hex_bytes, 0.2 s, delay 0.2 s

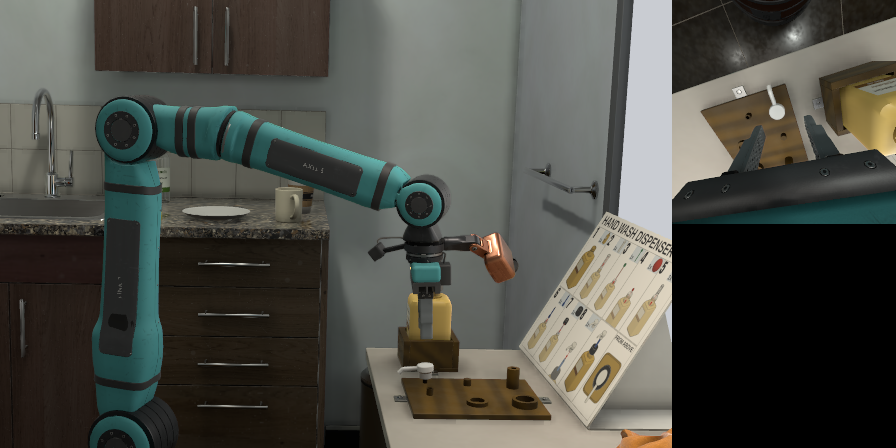R 169 440 1664, 5 100 2, 3 -3 100, 55. Camera 549, 0 16 99, 100 -3 0

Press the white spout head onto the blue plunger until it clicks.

803803829800800800802
